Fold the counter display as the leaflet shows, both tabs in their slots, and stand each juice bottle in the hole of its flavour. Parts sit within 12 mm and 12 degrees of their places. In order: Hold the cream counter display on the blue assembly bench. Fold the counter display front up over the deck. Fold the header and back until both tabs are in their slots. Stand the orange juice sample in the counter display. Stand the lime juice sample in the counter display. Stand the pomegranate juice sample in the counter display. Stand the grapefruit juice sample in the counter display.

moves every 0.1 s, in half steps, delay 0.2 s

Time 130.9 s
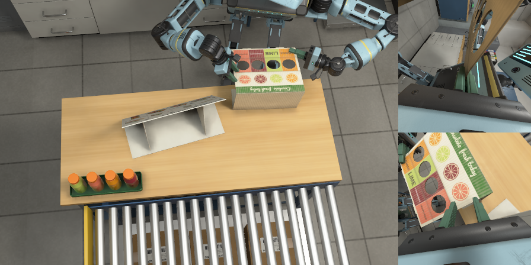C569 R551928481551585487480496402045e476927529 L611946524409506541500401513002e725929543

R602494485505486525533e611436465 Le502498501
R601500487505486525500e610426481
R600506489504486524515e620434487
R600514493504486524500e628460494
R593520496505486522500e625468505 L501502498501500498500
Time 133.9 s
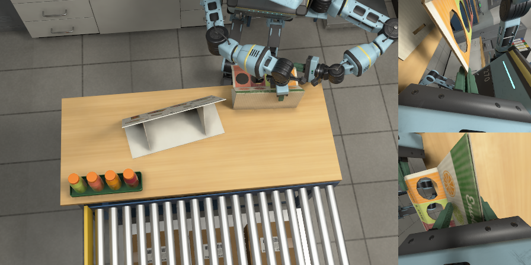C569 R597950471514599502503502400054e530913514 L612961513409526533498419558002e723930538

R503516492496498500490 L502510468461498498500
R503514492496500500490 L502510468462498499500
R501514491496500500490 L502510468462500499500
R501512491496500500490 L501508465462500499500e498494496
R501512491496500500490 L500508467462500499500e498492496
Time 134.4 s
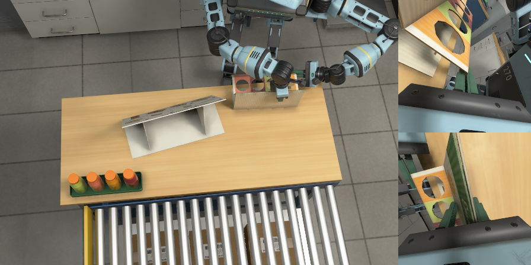C569 R597951469514599502504501400034e531914514 L612965504410538522496442582002e722930537

R503512492496500500490 L502506468461498501500
R503512492496500500490 L501504469463500502500
R503514492 L502502468464500501500
R501514491496500500491 L502500468464500501500
R503514492 L501500465464500501500
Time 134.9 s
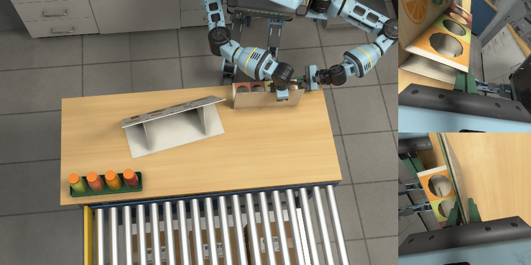C569 R597953467514599501504500400017e532914514 L613968496411545509495472596002e722929537

R501514491497500498495 L502500471467502500500
R502514494499500497495 L502498475474500500500
R502512494 L501498484481498500500
L502500489
hold
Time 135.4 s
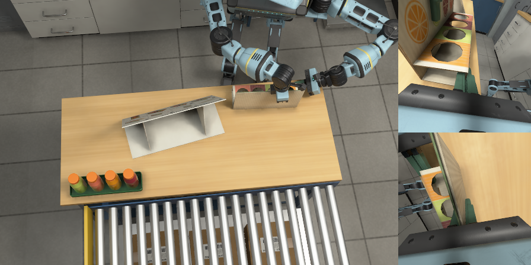C569 R597953465512599501503500400006e534914514 L613968489411546497496499600002e721930536

R502510497496498495490 L500498496
hold
hold
R504512498
hold
hold
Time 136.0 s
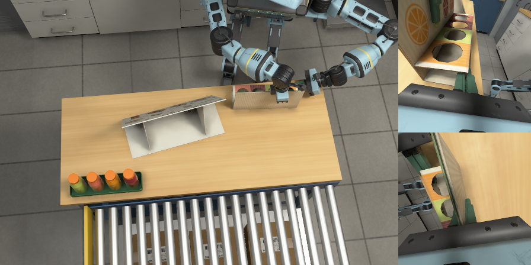C569 R597953465512599501503500400005e534914514 L613968488411546496496502600002e721930536

L499500497498498499500
L499506497496498500500
L498514499494498498500
L498516499494498498500
L500514500498498499500
L500510500506498499500
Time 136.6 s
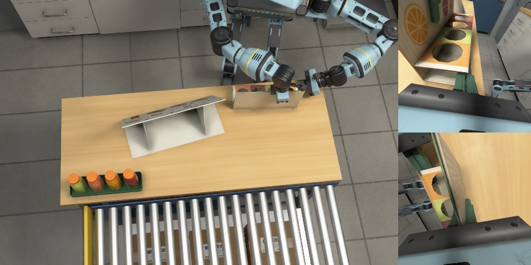C569 R597954465512599501504500400005e534914514 L613969488411545494496505600002e722930537

L499506502511498498500
L500506504516498498500
L500506504516498498500
R502508497 L501506503513498499500
L501502503511500498500
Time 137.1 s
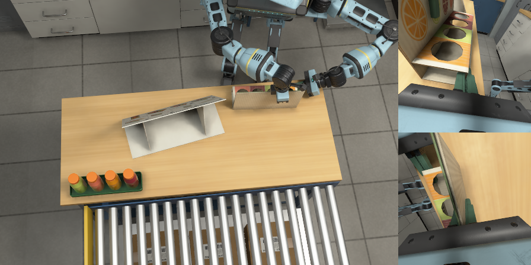C569 R597954465512599501504500400005e534914514 L613971488411545496496500600002e721931536

L501504498501500498500
L500506496491500496500
L500498496
L500490496495498497500
L500488496
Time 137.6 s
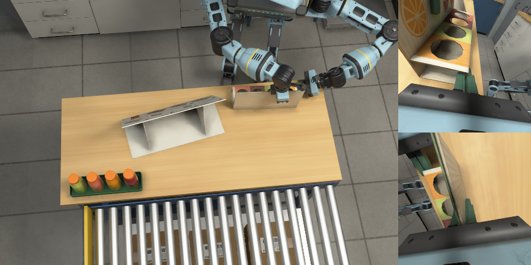C569 R597954465512599501504500400005e534914514 L613971489411545497496498600002e721931536

R504510498498500496500
hold
hold
R501510498498500499500 L499498497
R500508500500500500525 L499502497496500502514
L499504497e500498500
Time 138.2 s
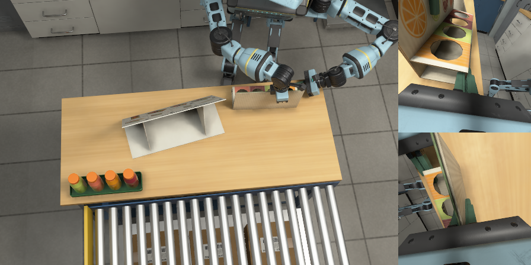C569 R597953465513599501504500400005e533914514 L613971489411546497496499600002e721931536

Le500494500
L499502502500500500500
R500496500 L506500502
R498456499 L532486502
R498412499 L560472503
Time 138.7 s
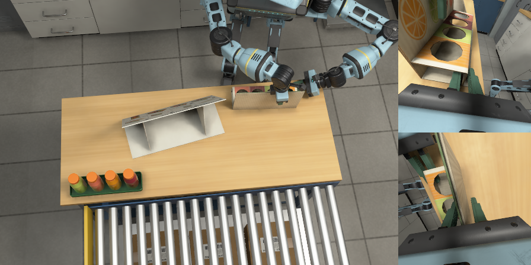C569 R597954465512599501504500400030e533914514 L612971488411545496496500600016e721930536

R500418504 L573464505
R500462504 L572466503
R498492499 L545480500
hold
hold
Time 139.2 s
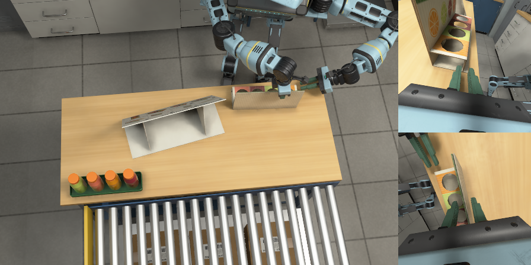C569 R597939466513599501504500400030e536907516 L627964489411545496496500600016e727928548

hold
hold
R500494500 L500494500
R500482500e503488502 L500482500e501490503
R500470500e504474505 L500470500e501482503
R502460501498500499500e505460508 L500462500e498474503
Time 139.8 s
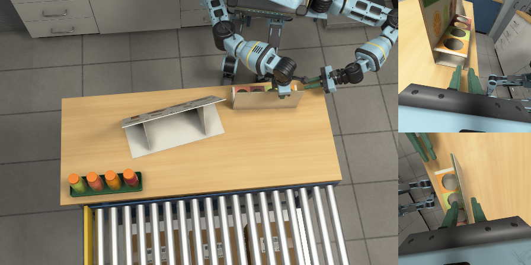C569 R597939465513599501504500400030e536906516 L629963489411545496496500600016e727928549

R500452500e508456510 L500452500e500474504
R500454500e509460508 L500456500e500476504
R500458500e509460508 L499460502497500501500e500472504
R500462500e506460509 L500462500e498468503
R501454503497500501500e508454510 L500458500e496464502
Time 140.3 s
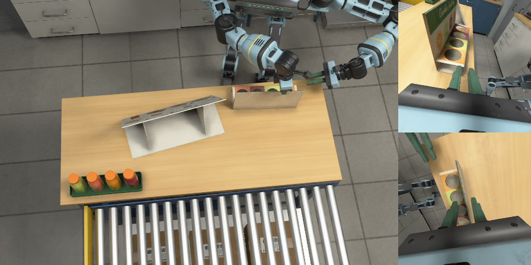C569 R597927466513599500504499400030e538896518 L629951489411545496496500600016e727922550

R502444504494500501500e506446513 L500460500e496466502
R501430506494500501500e505438515 L500458500e497464501
R501412510492500502500e504428519 L500452500e498460503
R501404513489500502500e502422523 L500450500e498460503
R501410513489500502500e502426523 L499458502e498464503
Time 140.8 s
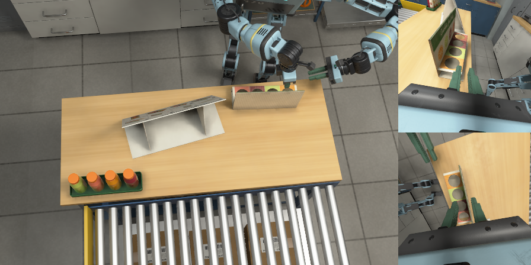C569 R597912466513599497504496400030e540882521 L629940489411545496496501600016e727912550

R503410514490500501500e503428525 L500462500e497466505
R504396519487500501500e504420531 L500458500e497462505
R504396524486500503500e503418533 L500458500498500499500e496464507
R507388530484500502500e503414540 L499460502e494468506
R506384535483500501500e504412545 L500460500500500500500e493470507
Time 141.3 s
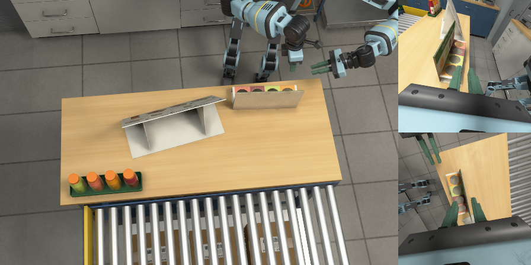C569 R597886470511598486504486401030e541861528 L629927489411545496496502600016e726902552

R500500500500500500500e499496502 L500500500500500500500e499496502
Re499538480 Le504512498
hold
hold
hold
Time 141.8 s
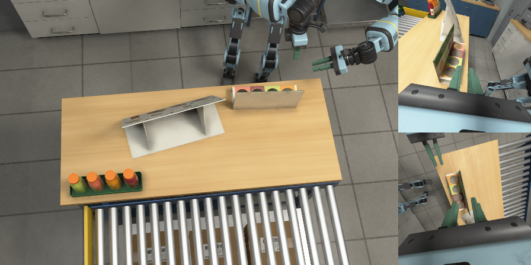C569 R598877474510598482504481402030e541853532 L629925490411546496496501600016e725899552

hold
B500499501
B501497504
B501493509
B501489514
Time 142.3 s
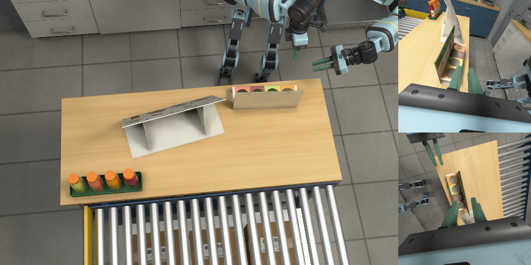C569 R598873474510597480504480402030e541851533 L629922489411545495496503600016e725898552

B502486518
B502483522
B503480526
B503477529
B504475533
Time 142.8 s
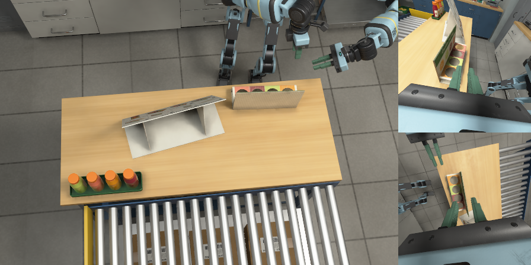C569 R599873474511598481510480403030e539851530 L629922492411545490490503599016e722898560

B504472536
B505470539
B505468542
B505466545
B505464546
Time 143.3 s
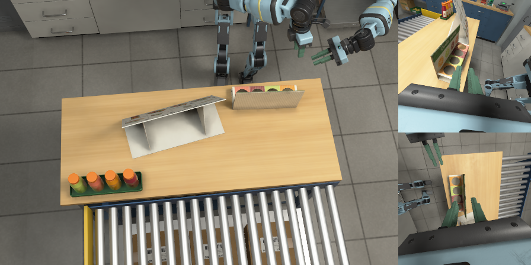C569 R602873476514598483522480405030e535851524 L629922497413545479477503597016e712898577

B506463547
B506463549
B506462550
B506462550
B507462550
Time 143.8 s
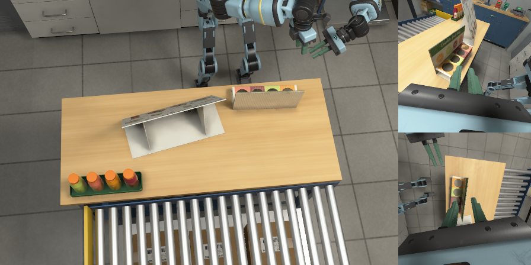C569 R604873479516598485539480410030e531851514 L628922505419545464460503592016e695898598

B507462549
B506462548
B505463547
B505465546
B505467544
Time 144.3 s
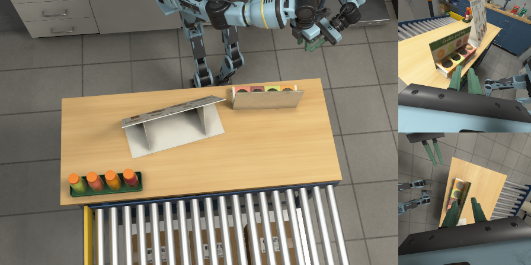C569 R607873483519598489555480419030e528851503 L625922512427545449444503583016e674898617

B505469542
B505470539
B504472535
B504475532
B503478529
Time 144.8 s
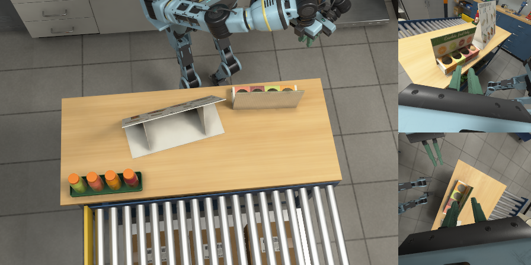C569 R609873487521598492568480429030e528851494 L622922519436545438431503572016e653898630

B503481525
B502484521
B502487517
B501491512
B501494508
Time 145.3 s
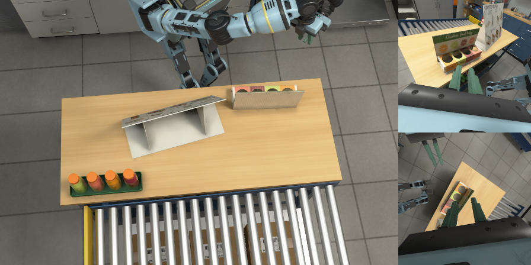C569 R610873489521598494575480437030e528851488 L619922522443545431424503565016e638898636

hold
hold
hold
hold
hold
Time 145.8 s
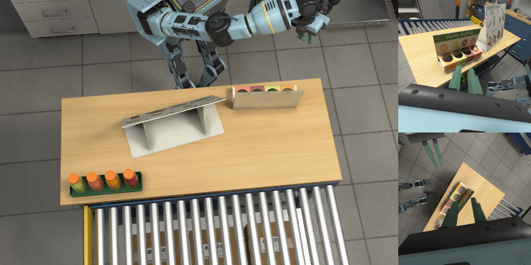C569 R610873490522598495576480439030e528851486 L619922523445545430422503563016e635898637

R471508479498510499503
R442516460498520499500
R423522446499524497500
R415526440499526497500
R411528438498528499500
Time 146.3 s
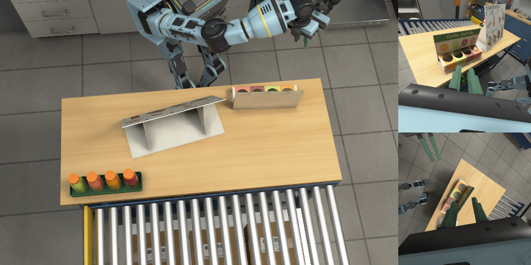C569 R604875486522597492572479433033e523852477 L619922523445545430422503563016e635898637

R410526440498530499500
R410526440499530497500
R410528437498530496503
R410528437498530496504
R411526438499530494500
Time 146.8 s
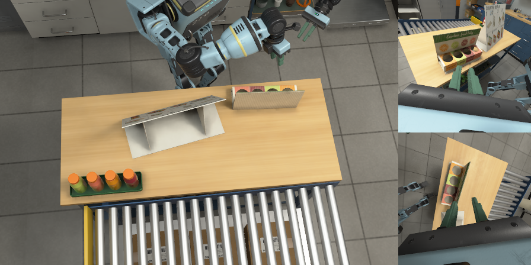C569 R580882470522596485551476417033e500856455 L619922523445545430422503563016e635898637

R410526440499528494500
R410526440499528494500
R411526438499528494500e403520480
R411528438499530494500
R410528437497530493504
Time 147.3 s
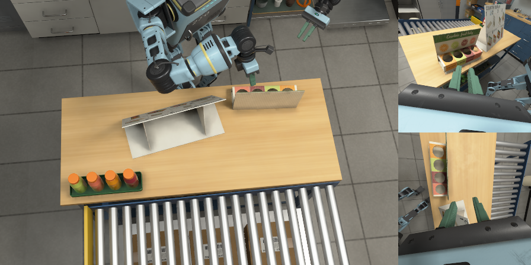C569 R555890453522595477525472407037e474863444 L619922523445545430422503563016e635898637

R410528437497528493500
R411526438497528493500
R411526438498528492500
R411526438498528492500
R411526438497528491500e409526527
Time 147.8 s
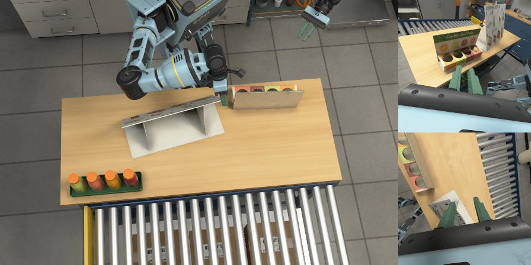C569 R531898436521593469496469405041e447871442 L619922523445545430422503563016e635898637

R411528438498528489503e412524533
R411526438498528489500
R410528440498528489500
R410526440498528489500
R410528440498528489503
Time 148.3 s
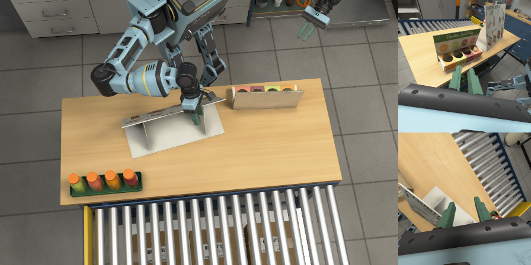C569 R506905419521590462468469410044e422879450 L619922523445545430422503563016e635898637

R410528440498526489500
R410528440496526488500
R410528440497526486500
R411528438497526486500
R411526438497528486500
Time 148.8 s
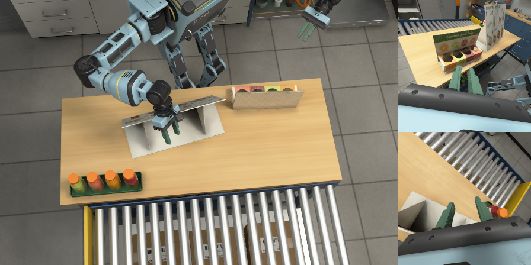C569 R481913403520587454443472422047e405885463 L619922523445545430422503563016e635898637

R410526440497528486503e470510531
R408528443498526484500e474516529
R407530449496526483505
R403532459496526483500
R401536469496528483500
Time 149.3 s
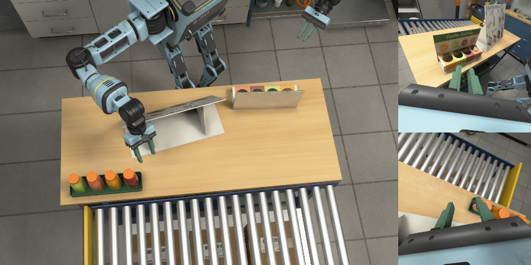C569 R456921386520583448422481440050e396888472 L619922523445545430422503563016e635898637

R399538483496528481500
R400540497496526481503
R400544514498526482500e470516557
R421536518498522484500
R462518511498512492500
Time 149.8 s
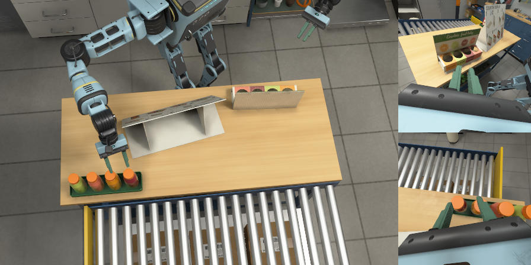C569 R429931380519578440407494463055e389890483 L619922523445545430422503563016e635898637

hold
hold
hold
hold
R506520483
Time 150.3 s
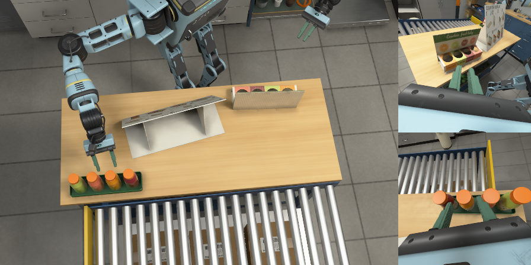C569 R419936382518576437404500472055e386892490 L619922523445545430422503563016e635898637

R513542468
R516552460
R514550464
R511540472
R507528478
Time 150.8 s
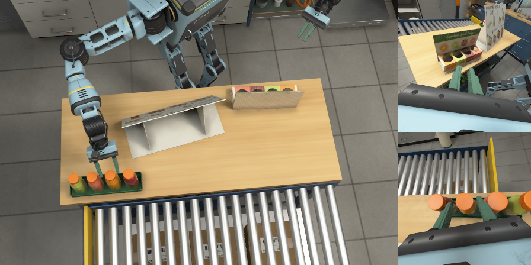C569 R421943377518576437404500472055e389891484 L619922523445545430422503563016e635898637

R503514488
hold
R500500500
R500500500500500500460
R500500500500500500460
R500500500500500500460
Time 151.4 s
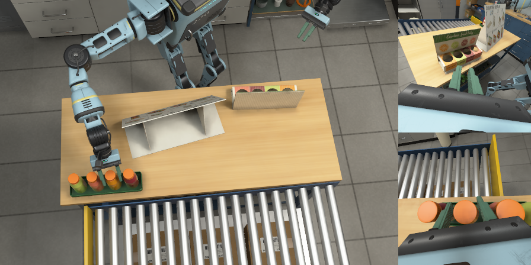C569 R423949372518576437404500472055e392891478 L619922523445545430422503563016e635898637

R500500500500500500460
hold
hold
R501468503
R500432507e490508515
R503406525
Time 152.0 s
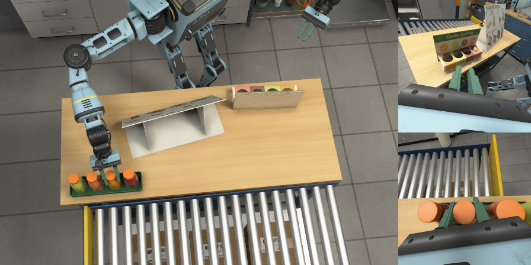C569 R423949372518576437404500472039e392891478 L619922523445545430422503563016e635898637

R507398548
R521398559
R540406559
R561416556e494502513
R575426553e502502497
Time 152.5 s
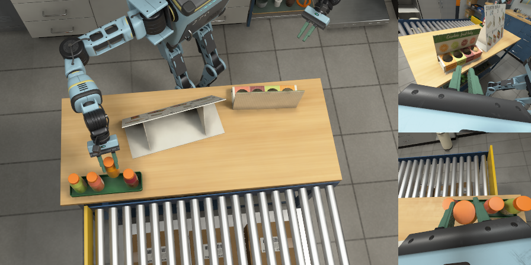C569 R425926381518576437404500472039e388891486 L619922523445545430422503563016e635898637

R588436548500502500500
R598442544
R604450541
R608456539
R608458536
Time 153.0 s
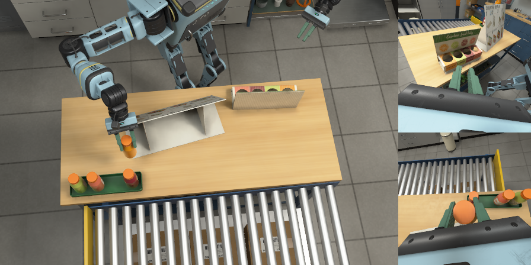C569 R445907394517576437404500473039e389890484 L619922523445545430422503563016e635898637

R608458536
R608458536
R606456538
R605456540498502499500e576472427
R604458541e583464434
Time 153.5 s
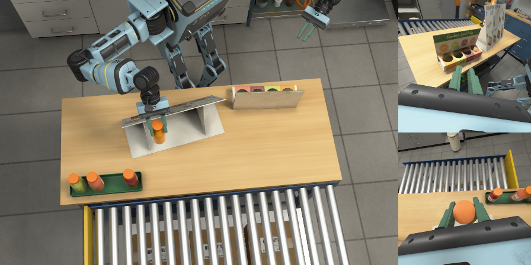C569 R475895404517576437404500473039e401885466 L619922523445545430422503563016e635898637

R603458543
R601460546
R601458551
R600466555e600454467
R601472558501500498500e599436483
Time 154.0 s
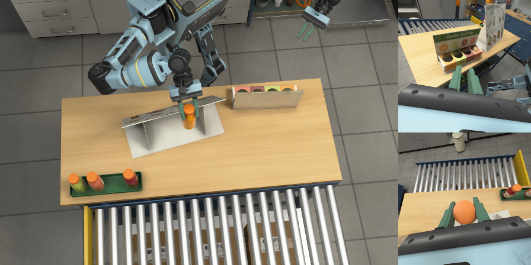C569 R503884416517575436403500474039e425876449 L619922523445545430422503563016e635898637

R600478562e589418498
R598490566500500500500e585412512 Le501498498
R597500567e588422519
R593514570500500500500e595436523
R590520570e598458521
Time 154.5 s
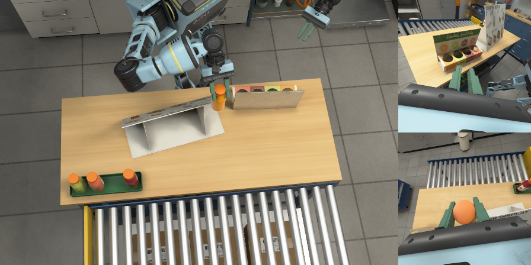C569 R531877432517575436403500475039e451857446 L619922523445545430422503563016e635898637

R586532573500500500500e602478519
R585544571e598480525
R583546570e598476537
R579552570e599494535
R578556567501500498500e600512534
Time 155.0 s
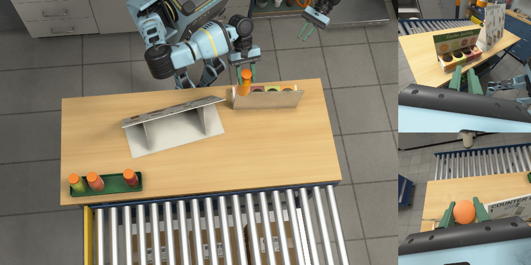C569 R556885450516575436403500476039e478846452 L619922523445545430422503563016e635898637

R580564561e600524536
R580566554500500500500e595526540
R580572549
R582570539
R582576527501500498500
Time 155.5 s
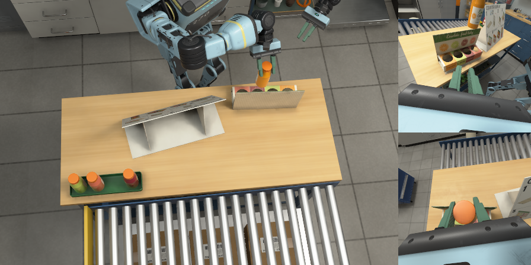C569 R578902467515576436403500476039e505849462 L619923523445545430422502563016e635898637

R584578514
R583578501500500500500
R572568492
R560556489500500500500
R541536488
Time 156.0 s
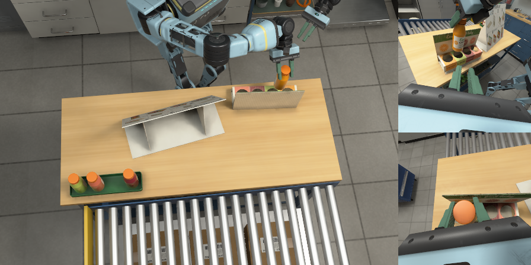C569 R601922473515576436403500477039e526864474 L619922523445545430422503563016e635898637

R523520491
R510508492
hold
hold
hold
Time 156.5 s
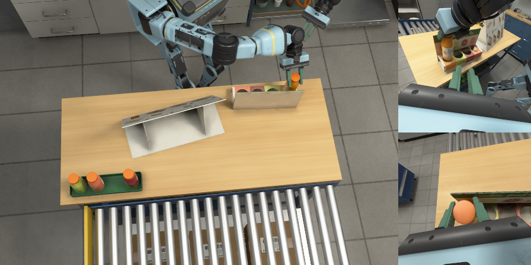C569 R611932471515575436403500477039e533873480 L619922523445545430422503563016e635898637

hold
R497500498
R495506497
R497518498
R498532499
R500550500
R500564500
